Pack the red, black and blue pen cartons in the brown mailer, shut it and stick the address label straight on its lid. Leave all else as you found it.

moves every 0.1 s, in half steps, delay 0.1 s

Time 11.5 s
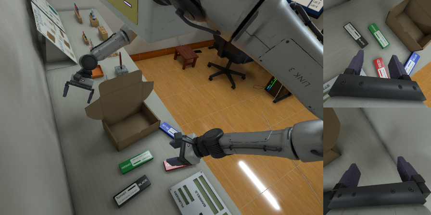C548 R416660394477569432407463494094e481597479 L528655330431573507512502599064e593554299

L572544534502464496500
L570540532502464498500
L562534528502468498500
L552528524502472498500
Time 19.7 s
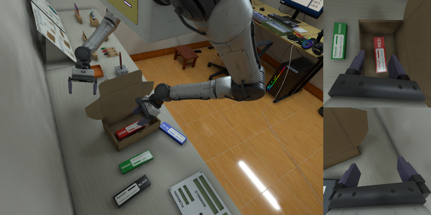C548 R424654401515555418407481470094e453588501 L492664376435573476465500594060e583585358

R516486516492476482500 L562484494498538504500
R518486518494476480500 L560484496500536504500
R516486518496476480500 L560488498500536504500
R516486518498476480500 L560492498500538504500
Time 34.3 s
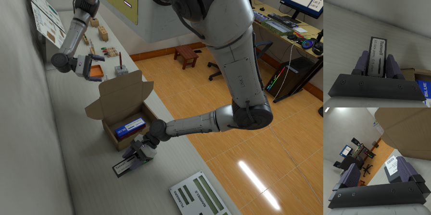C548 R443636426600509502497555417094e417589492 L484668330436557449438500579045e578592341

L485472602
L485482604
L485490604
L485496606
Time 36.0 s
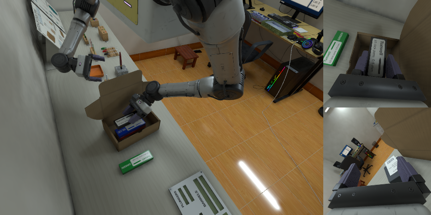C548 R443636426600509502497555417094e417588492 L478669376435557450439500580045e567595369

L502554500
L500544500502500500500
L500528500
L500516500500500498515
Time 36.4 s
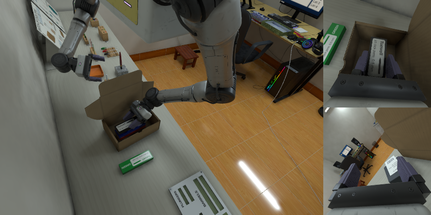C548 R443636426600509502497556417094e417588492 L478678376435557450439500580045e561599367

hold
L500502500500500500500
hold
hold
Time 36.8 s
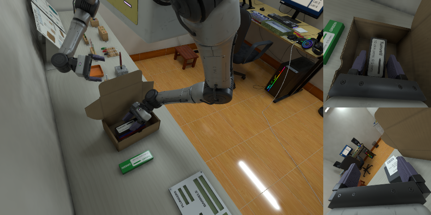C548 R443636426600509502497555417094e417588492 L478679376435557450439500580060e561599368

hold
hold
L500492500
L502484500500500500496
L506470500
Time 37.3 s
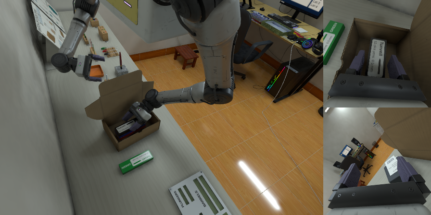C548 R443636426600509502497555417094e417588492 L478678376435557450439500580060e562598368

L512460500500500500488
L528456498502500498500
L546460496502500498492e552470486
L570470494502500498500e558468476
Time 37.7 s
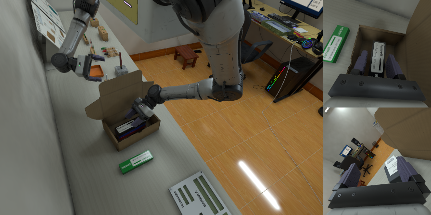C548 R443636426600509502497556417094e417588492 L485668375436559451440500580042e571593367

L582484494502500496500e556466472
L582492494502500496500
L572496494502500498500
L552500496
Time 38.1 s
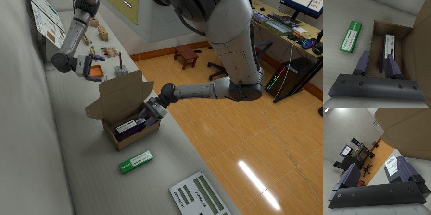C548 R443636426600509502497555417094e417588492 L501667374437561452440500580042e581586361

L534500498
L516500500500500498500
hold
hold
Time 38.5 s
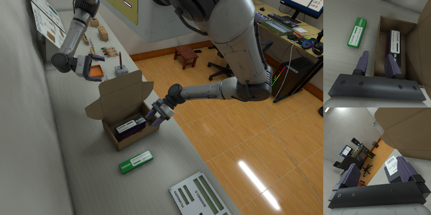C548 R443636426600509502497555417094e417588492 L505667374437562453440500580042e584584360

hold
L498512500500500500493
L498524500500498502490
L498538500
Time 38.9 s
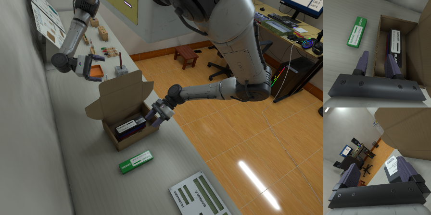C548 R443636426600509502497555417094e417588492 L504669374437561452439500580042e582586360

L500544500
L500540500
L500526500
L500512502
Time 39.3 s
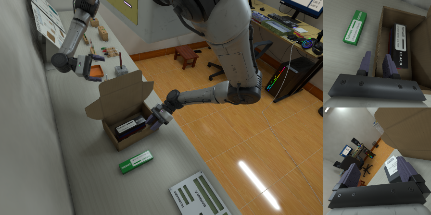C548 R443636426600509502497555417094e417588492 L504677374437561452439500579032e577590361

hold
L500500500
L500500498500500500468
hold
L500500500
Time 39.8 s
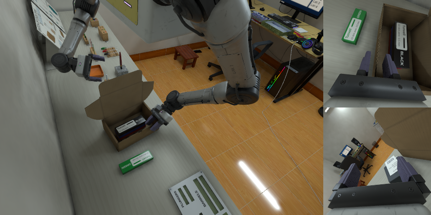C548 R443636426600509502497555417094e417588492 L504677374437561452439500579032e577590361

hold
hold
hold
hold
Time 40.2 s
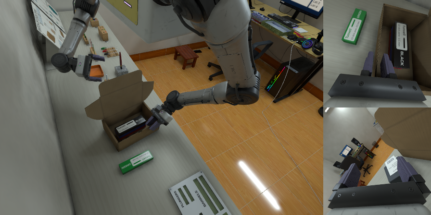C548 R443636426600509502497555417094e417588492 L504677374437561452439500579008e577590361

hold
hold
L500500500500502500500
L502500500500506500500
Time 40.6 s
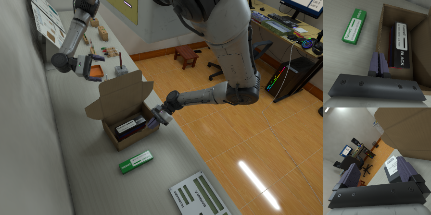C548 R443636426600509502497555417094e417588492 L504677374437561452439500579003e577590361

L504500500500512500500
L504500500500516500500
L504500500502520500500
L504500498500522500500
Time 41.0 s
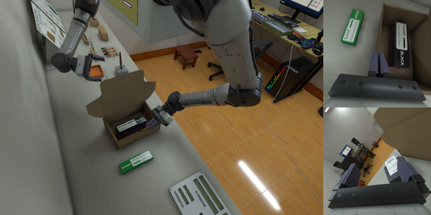C548 R443636426600509502497555417094e417588492 L505677374432561459448500585003e579589356

L504500500500524500500
L504500500500524500500
L504500500500524500500
L502500500500524500500
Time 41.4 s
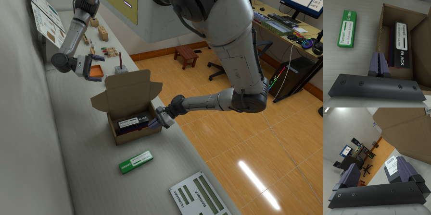C548 R443636426600509502497555417094e417588492 L506677374426561471463500593003e580589349

L502500502500524500500
L502500502500524500500
L500500502500522500500
L500500502500518500500
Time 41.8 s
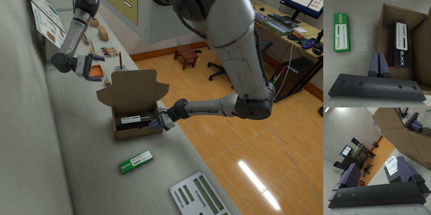C548 R443636426600509502497555417094e417588492 L506677374423561483478500598003e581589343

L500500502500512500500
L500500502500508500500
hold
hold
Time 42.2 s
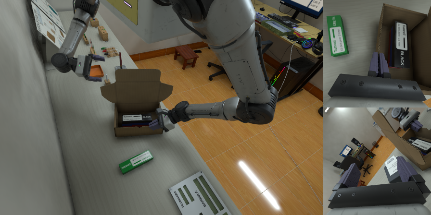C548 R443636426600509502497555417094e417588492 L506677374422561489486500599003e581589341

L500500500500502500527
hold
hold
hold
hold
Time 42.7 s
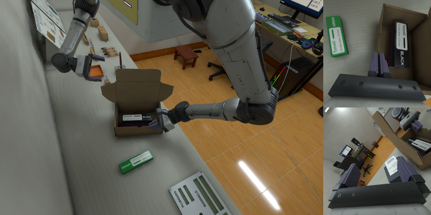C548 R443636426600509502497555417094e417588492 L506677374422561489487500599013e581589340

hold
hold
hold
R500502498
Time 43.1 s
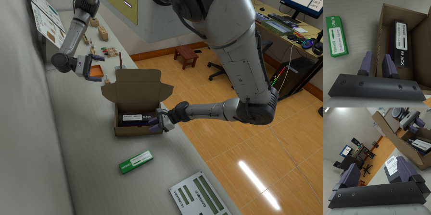C548 R443636426600509502497555417094e417588492 L506677374422561490487500599030e581589340

R496508488 L500492500
R492514478500500498500 L502480500500500500508
R488520464500502498500 L504462504502498502500
R486524458 L508446512504496504517e524476494
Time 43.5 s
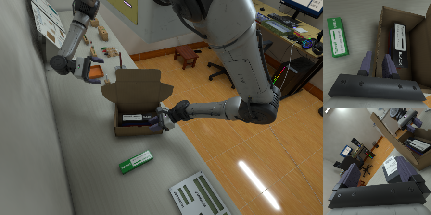C548 R442639422600508502497556417094e417592487 L506673375421561489486499599030e583586340

R486522462500502500500e490518462 L516432526506492508500
R490518472e480508470 L528422538508488514517
R494510486e482502484 L536418554512486520500
L542418562514484522509
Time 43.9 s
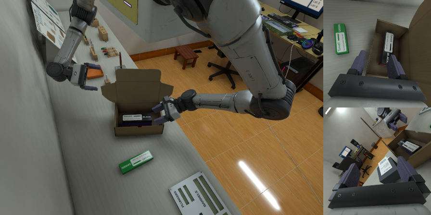C548 R439643416600508501496556417094e414594481 L512655384416553487478490597060e590580340

L546416566516482524500
L546416570516482526510
L544420572516484528500
L544430576516484528511
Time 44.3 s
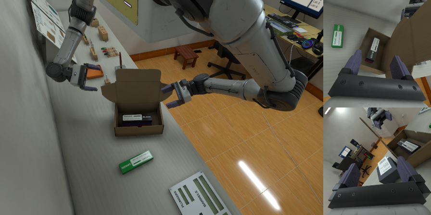C548 R439643416600508501496556417094e414594481 L521640396411541482470476592075e594575345

L544456582516486528500
L540482586516486530510
L532510588516488532500
L528530588516488530500
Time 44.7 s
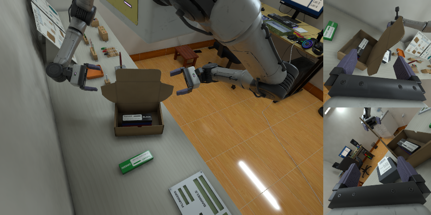C548 R439643416600508501496556417094e414594481 L530635413406524476468459586093e589578359

L520538580516490528500
L512534568514492524500
L504526546508496518500
L498516530506498510500
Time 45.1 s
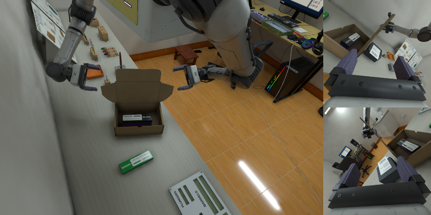C548 R439643416600508501496556417094e414594481 L533642428404509472472446579093e575585378

L498508514504498504500
hold
hold
hold
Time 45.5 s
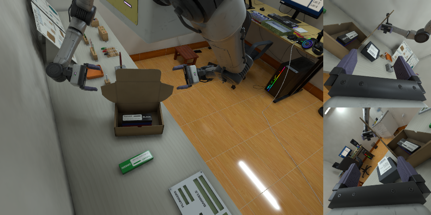C548 R439643416600508501496556417094e414594481 L533643429405509472472444578093e572586381

R504504500 L494500498
R508506502500502500500 L488500498498502500500
R514510502 L484502496
R516510502 L482502494
R516508500 L482500494500502500500
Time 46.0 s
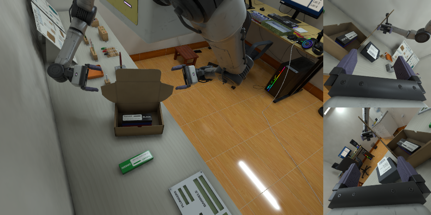C548 R442645416600508500495556417094e415595481 L530643429404508472472445579093e573586379

R514506498 L484500494
R512504496498502502500 L490500492
R510502494 L492500490
R508500488 L494500486498498500500
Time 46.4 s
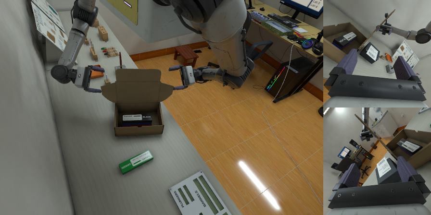C548 R444646416600509499494555417094e416595481 L528643427404509473473445579093e574587377

R510500482498502500500 L494500482
R514500478 L492500476498498500500
R518500478498502498500 L492500472498498500500
R522500476498502498500 L486502470496496500500
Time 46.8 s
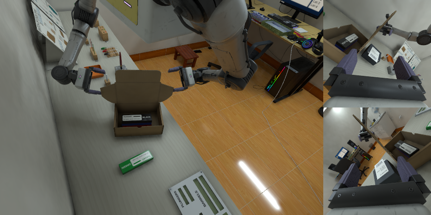C548 R446646411599510496492554416094e417597479 L527643422405509471470446579094e576586373

R526500476498502498500 L482502468
R530500476498500498500 L478500470498498502500
R532502478498500498500 L476502470498498500500
R532502482498500498500 L474502472498498500500
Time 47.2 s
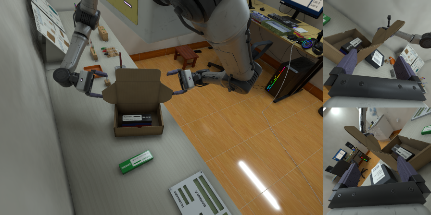C548 R450646406599509494490552415094e420599477 L525643417406509468468448579093e578587369

R532502484498502500500 L472502474498498500500
R536502486496504502500 L470502476496498498500
R538502488494506502497 L468502478494496496500
R540504492492508504500 L466504480494492496500
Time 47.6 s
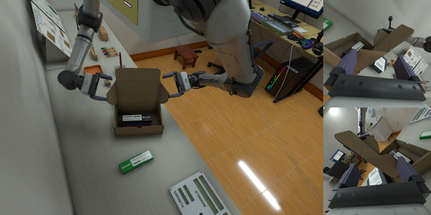C548 R457646402599510490486549414094e424601476 L518644411407510465465451580093e578587366

R540504494494510506500 L464504482496490494500
R540504496496510508500 L462502486498488490500
R538504494500512510500 L466502486502488488500
R530506486508510508500 L476506482504490492500
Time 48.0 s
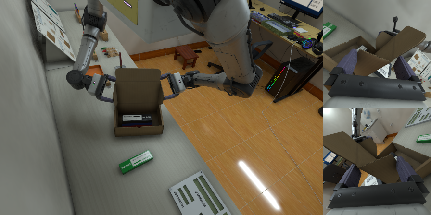C548 R465647401597515482477546414091e429600480 L511644408411515457455455577093e577587368

R520508478518506506500 L486512476506492496500
R510512468524502504500 L494516472508496500500
R506514464528500502500 L500520470510498500500
R506518464528498500500 L504522470510500500500
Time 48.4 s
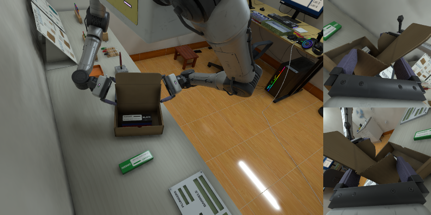C548 R468649395596521482473558423091e430602476 L509647402413519454451452572093e578588366

R506522466526498500500 L502522470510498500500
R504524468524496502500 L502522474510498500500
R504524470520496502500 L502524478510500498500
R506524472512496502500 L502524480508502498500
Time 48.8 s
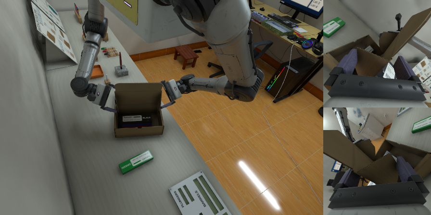C548 R469654389596524489474570434091e430606467 L510652397414523455450447568093e578589362

R508526474506496502500 L502524480508502498500
R508524478502496502500 L502522484506502498500
R508520480496494502500 L504518488506502498500
R510518484494494502500 L504516490506502498500
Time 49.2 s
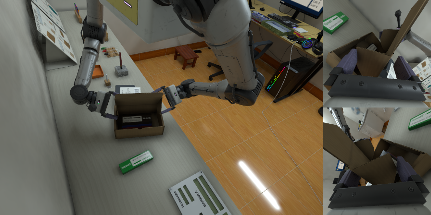C548 R470658384596525492476572435091e430608459 L510656394414526457450444566093e578590359

R510520486492494502500 L504516492506502498500
R506520494 L506512494504500498500
R502518502 L506506498
R500514508502500500500 L506504500
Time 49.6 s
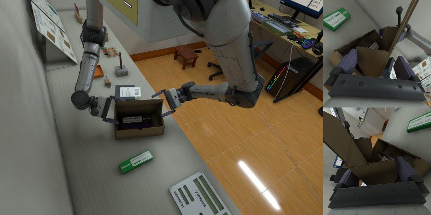C548 R471662382597525494478569431091e431609455 L511659392414529458449443564093e578590358

R498510506 L506502500
R500510506
hold
R500508506504502502500
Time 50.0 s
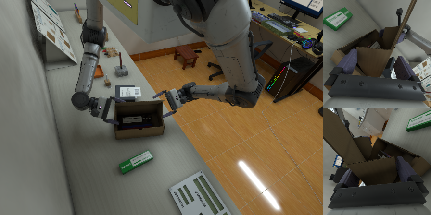C548 R471663382597525494478568430091e431609455 L512660392414529458449443564093e578590358

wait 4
L498500502
L498500504
hold
hold
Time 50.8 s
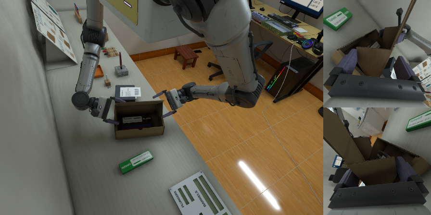C548 R471663382597525494478568430091e431609455 L512660392414529458449443564093e577590358

hold
R500508506504500500497 L506494504500500500484
L514488508500502500471
L526478512e516488490
R500508506 L536468512500502498462
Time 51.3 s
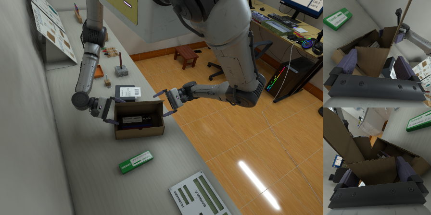C548 R471663382597525494478568430087e431609455 L514658393414529459450443565087e579589358

R500508504506500502497 L538454502502504494500
L534442488502510492470
L524432466500514488500
R500508504504502500500 L514426450500518484481
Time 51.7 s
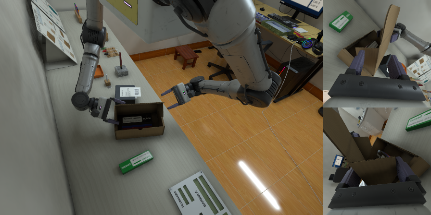C548 R471663382596526495478568430085e431609455 L522646391413535464450445568047e589580349

L504420442502520482500
L496422440500520482493
L480428442498518484500e522450414
L462434448498516488489e502474414
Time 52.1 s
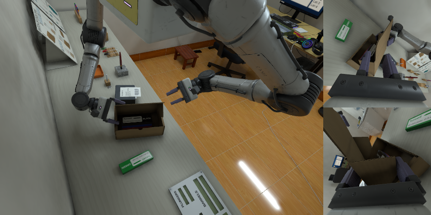C548 R471663382597526494478568430085e431609455 L521631380414546476453451574031e598567330

L440448460500516490500e490494438
L424466474500516488488e488510472
L410486492498516486500e484528504
L402500505496518486489e472550524
